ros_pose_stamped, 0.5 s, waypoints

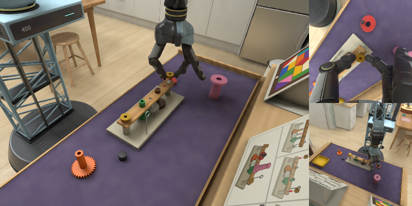R 708 69 920, 1 0 -100, 81 59 1, 24, tips 0 -25 175, 30 105 172, 0 22 178, -30 103 173. Camera 934 -464 1277, -35 67 -65, 87 49 4
pose: {position: {x: 0.7079, y: 0.0694, z: 0.9196}, orientation: {x: 0.453, y: 0.892, z: 0.003, w: 0.003}}
gripper: {position: 0.0239}
thumb: {thumb_x: 0.0000, thumb_y: -0.0250, thumb_z: 0.1753}
index: {index_x: 0.0303, index_y: 0.1054, index_z: 0.1720}
middle: {middle_x: 0.0000, middle_y: 0.0222, middle_z: 0.1781}
ring: {ring_x: -0.0303, ring_y: 0.1033, ring_z: 0.1732}

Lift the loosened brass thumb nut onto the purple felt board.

pose: {position: {x: 0.7564, y: 0.0543, z: 0.9113}, orientation: {x: 0.582, y: 0.813, z: 0.003, w: 0.003}}
gripper: {position: 0.0084}
thumb: {thumb_x: 0.0000, thumb_y: -0.0185, thumb_z: 0.1733}
index: {index_x: 0.0303, index_y: 0.1089, index_z: 0.1694}
middle: {middle_x: 0.0000, middle_y: 0.0112, middle_z: 0.1741}
ring: {ring_x: -0.0303, ring_y: 0.1092, ring_z: 0.1689}
